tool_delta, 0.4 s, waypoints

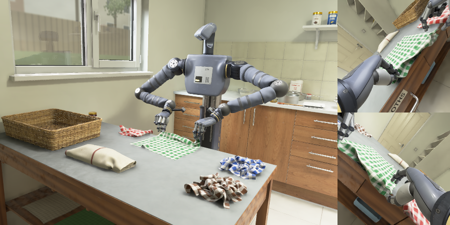R -25 431 1507, -15 89 -42, -31 -45 -84, 43, tips 15 18 125, 24 76 126, 6 76 125, -10 40 66, -21 39 59. L 173 421 1356, -28 95 -13, 86 31 41, 0, tips 14 -45 124, 24 -48 125, 6 -51 125, -10 -43 56, -22 -42 51. Base. Camera 463, 1 21 98, 100 -4 0

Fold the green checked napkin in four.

R499482492473504494507t500496500i500503500m500503500l500500500 L500500500t507463478i493518491m497519488r500500500l500500500 B500500500
